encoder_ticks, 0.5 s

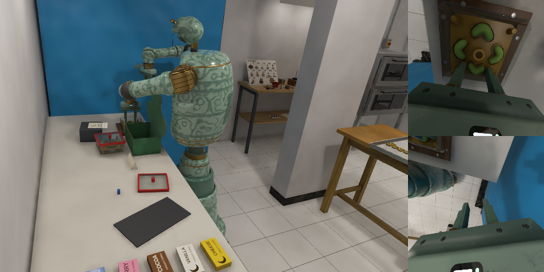R joints 112 69 -108 115 -118 101 -48, 422 -340 220, 1 0 -100, 88 -48 0, 31. L joints 76 -11 -94 59 102 -96 43, 447 -108 48, -1 1 -100, 86 52 0, 45. Torso joints 347. Base. Camera -213 1455 715, 11 -91 -40, -98 -16 10
3322,2830,817,3355,706,3198,1507,31,2908,1920,974,2724,3206,956,2538,45,347,0,0,2048

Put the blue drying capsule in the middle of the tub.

3322,2830,818,3356,706,3199,1508,31,2948,1936,989,2774,3251,912,2586,46,347,0,0,2048
